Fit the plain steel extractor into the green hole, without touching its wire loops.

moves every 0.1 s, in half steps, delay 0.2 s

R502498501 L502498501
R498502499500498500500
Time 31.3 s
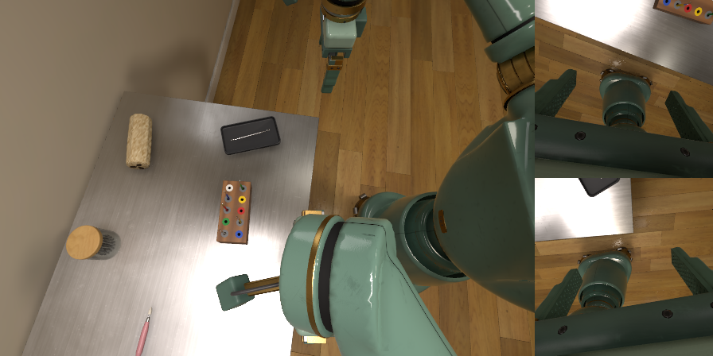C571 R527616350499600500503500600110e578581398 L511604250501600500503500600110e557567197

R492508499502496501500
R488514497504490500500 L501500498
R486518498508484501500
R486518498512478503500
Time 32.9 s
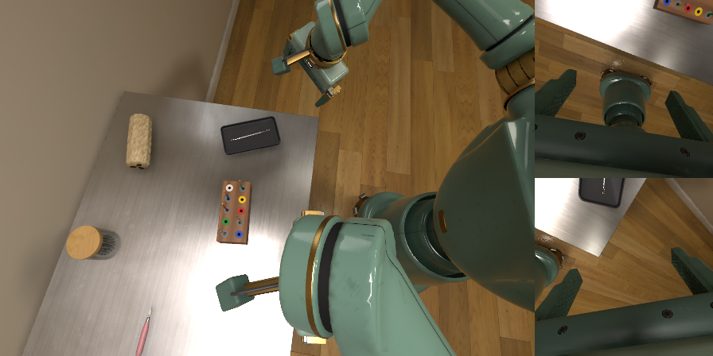C571 R517627350484595528438468572110e568588392 L511604250501600500503500600110e557567197

R485516500516468503500
R487514499516468503500
R487514499514466502500
R486514498516466503500
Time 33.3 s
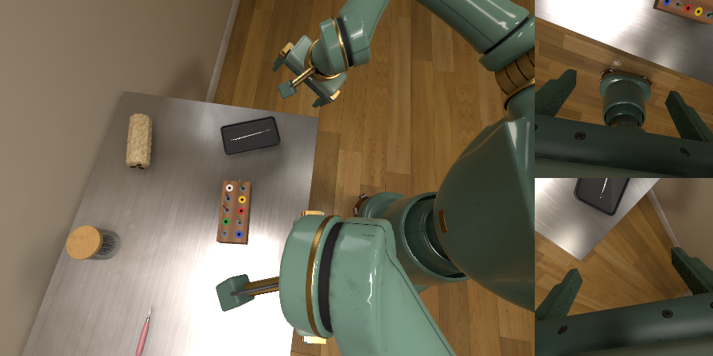C571 R513631350475590535424459550110e566593391 L511604250501600500503500600110e557567197

R486516498516466503500
R486516496514468502500
R486514498514468502500
R486514498516466504500e501546503
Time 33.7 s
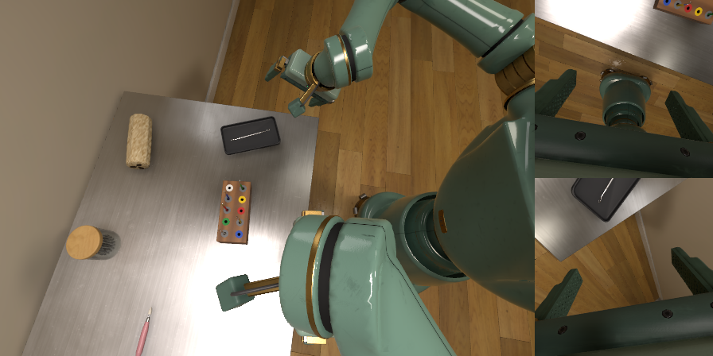C571 R510634349464586537414454524110e565599391 L511604250501600500503500600110e557567197

R487516499516466504500e503550503
R487516499516466503500e505546504
R486514496516466503500e506544502
R486514496516468503500
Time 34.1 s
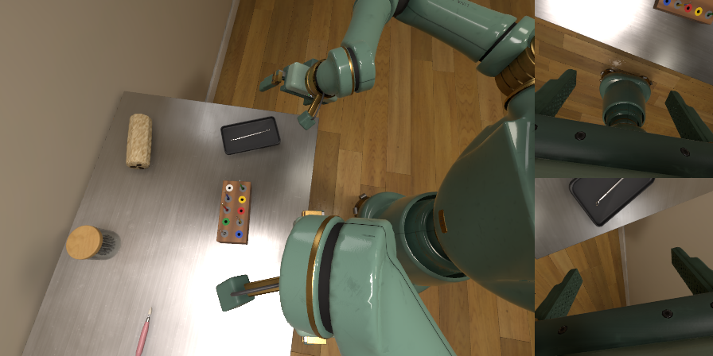C571 R507638349453581536413451496110e565608391 L511604250501600500503500600110e557567197

R486516496516466503500
R486516496516466503500
R486516496514466502500
R488514497514466504500
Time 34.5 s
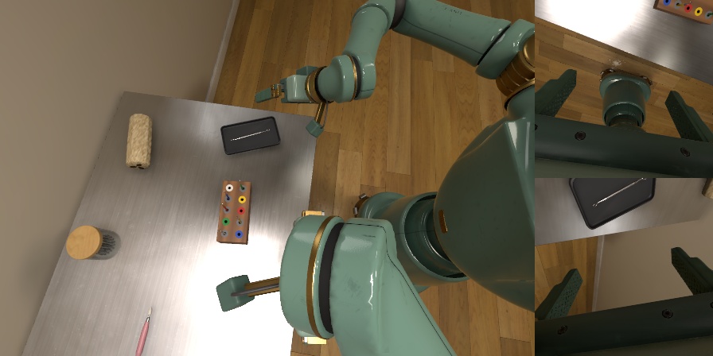C571 R503641348443576533418452468110e567617392 L511604250501600500503500600110e557567197

R488514497516466504500e520534510
R488516497516466503500e518530510
R489516495516466503500
R489514495516466503500
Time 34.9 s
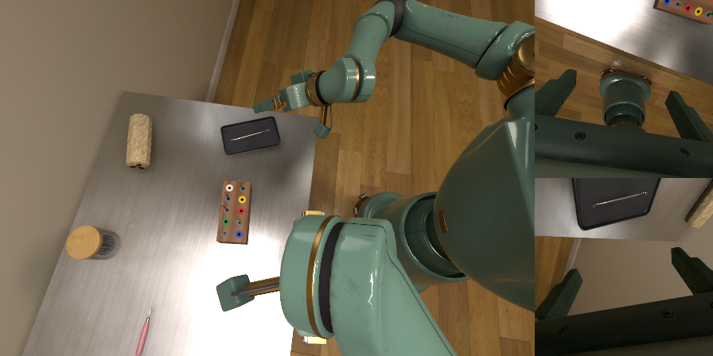C571 R500645347434571526430456444110e570624394 L511604250501600500503500600110e557567197

R489514495516466503500
R489514495514466502500
R491516496514466502460
R491514496514466502460
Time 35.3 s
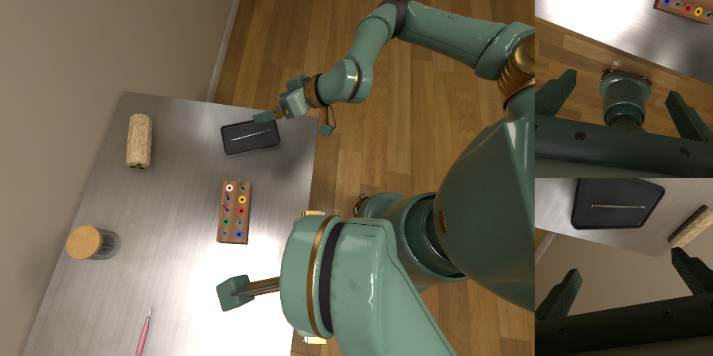C571 R497648346428567517448463423110e574628396 L511604250501600500503500600110e557567197

R491514496516466503460
R491514496516466504470
R493516497514466504500
R493516497514466502500
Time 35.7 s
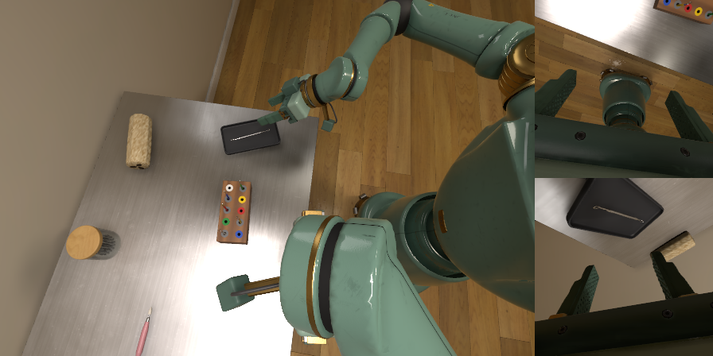C571 R495652345424565506470473409052e578628400 L511604250501600500503500600110e557567197

R493514495516466503500
R493514495516466503500
R495514496514466502500
R495514496514466502500
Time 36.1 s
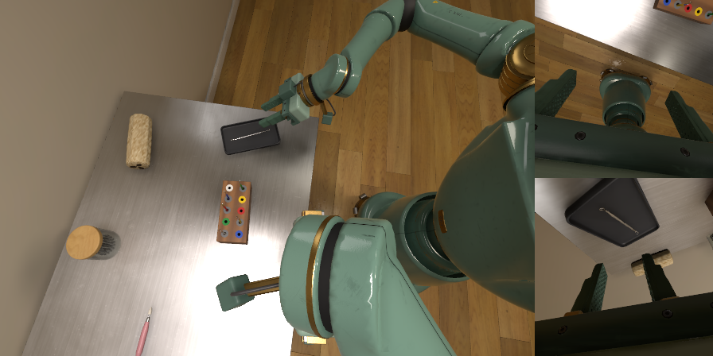C571 R493655345423564494494484401044e582628402 L511604250501600500503500600110e557567197

R493518495514466502500
R493522497514470502500
R493528497512476503500
R494528498506484500500
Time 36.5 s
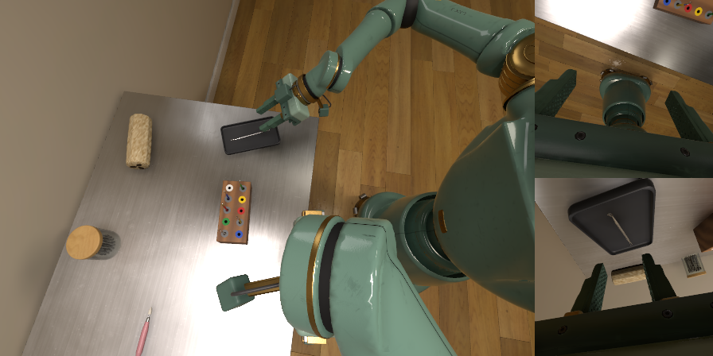C571 R491659344425564482519495402044e584627404 L511604250501600500503500600110e557567197

R498524499
R501516498
hold
hold
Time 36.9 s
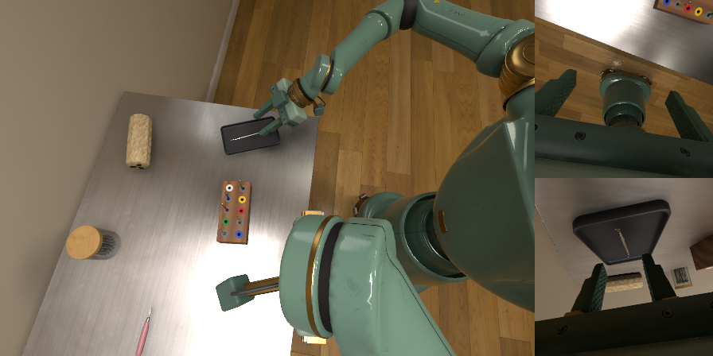C571 R490665343427565478528500404044e585629404 L511604250501600500503500600110e557567197

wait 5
R499498497500500500476
R495502496
R492508494
R490514494
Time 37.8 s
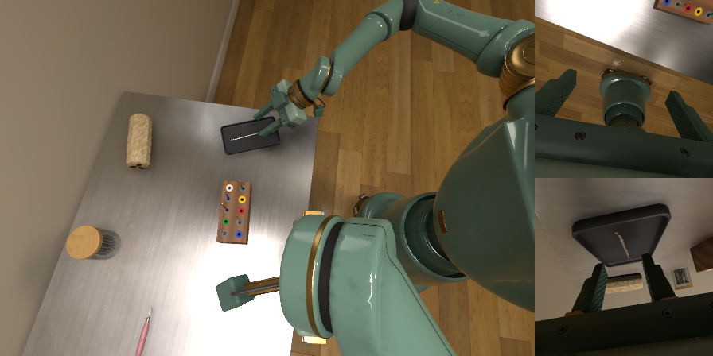C571 R490665343427565478528500404020e584629403 L511604250501600500503500600110e557567197

R490518494
R493518495
R497516497
R500512500
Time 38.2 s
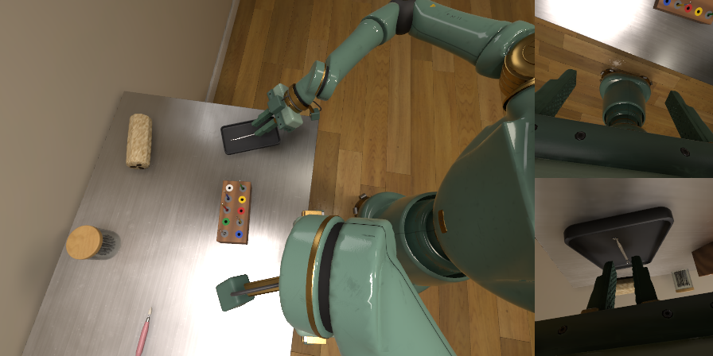C571 R488668342427565478528499404020e582630402 L511604250501600500503500600110e557567197

R502508501
hold
hold
R500498500500500500480
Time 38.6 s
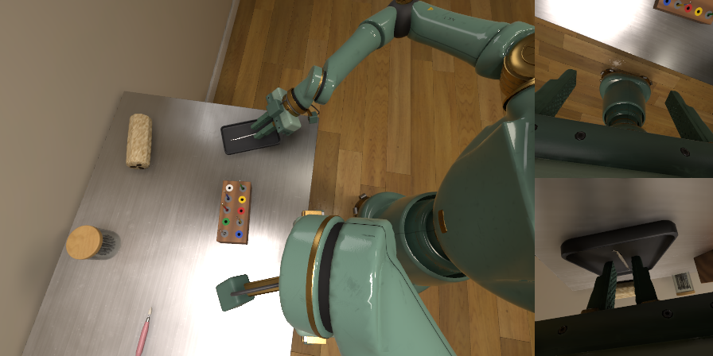C571 R487671341427565478528500404020e582632401 L511604250501600500503500600110e557567197

hold
hold
hold
hold
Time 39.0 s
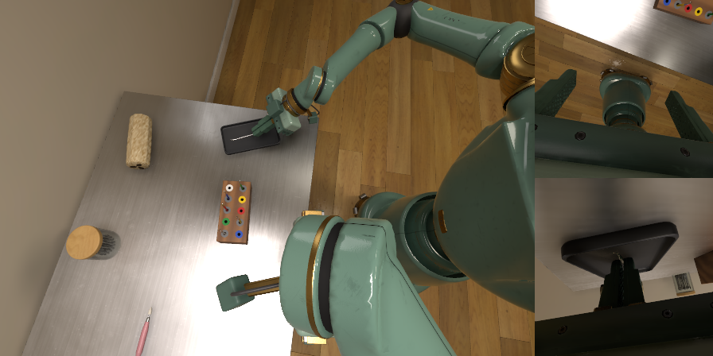C571 R487671341427565478528500404003e582632401 L511604250501600500503500600110e557567197

hold
R503490499
R501478498
R500458496
R499440491500502500500
R496426483493510497500
R492424477483516493500
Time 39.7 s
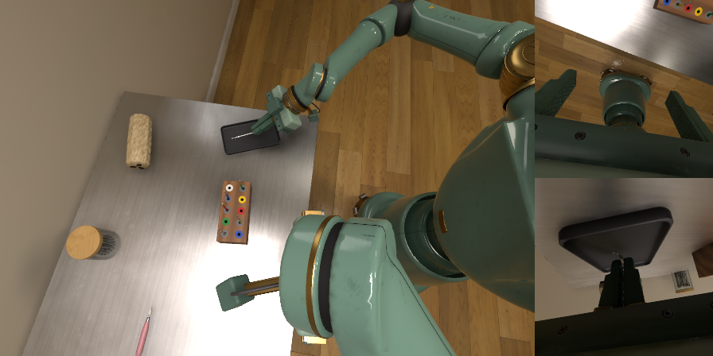C571 R487667341427565478528499404003e582630401 L511604250501600500503500600110e557567197

R492438477479522489500
R494452478477526488500
R494460478477526488500
R494466478477526488500
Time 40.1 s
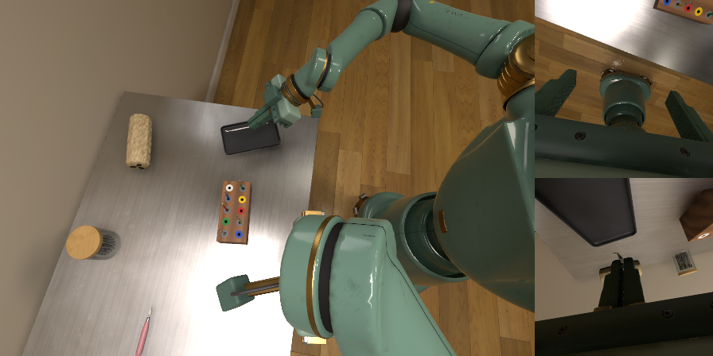C571 R486652337428566479518489402003e577625399 L511604250501600500503500600110e557567197

R494468478477526488500
R494470478477526488500
R495472476477526488500
R494472474476526490500
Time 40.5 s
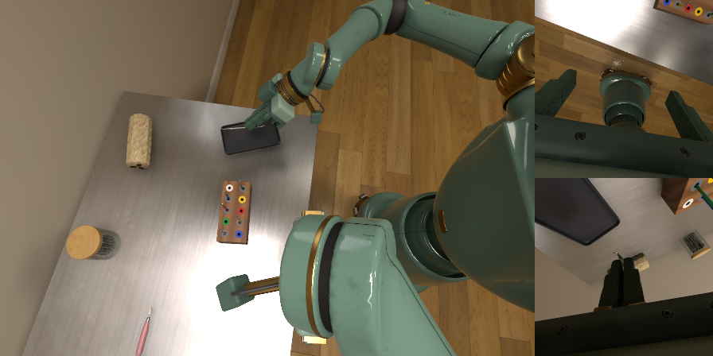C571 R484645332430569481496470405003e571623395 L511604250501600500503500600110e557567197

R493474475476526490500
R494474474477526488500
R495476472477524488500
R493476469476524490500
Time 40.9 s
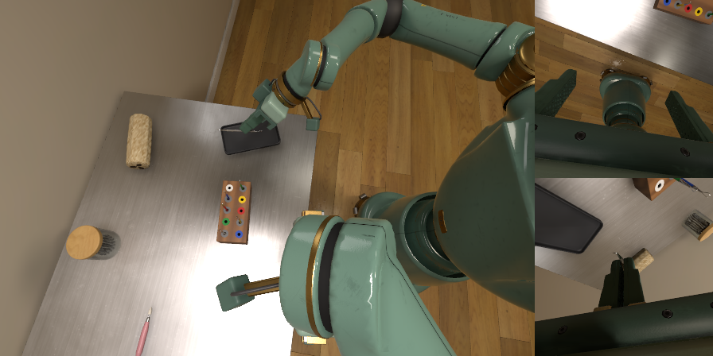C571 R483639327433572482475455414003e565620390 L511604250501600500503500600110e557567197

R493478469475526487500
R493480469477526488500
R493480469477526488500
R493480469476526490500
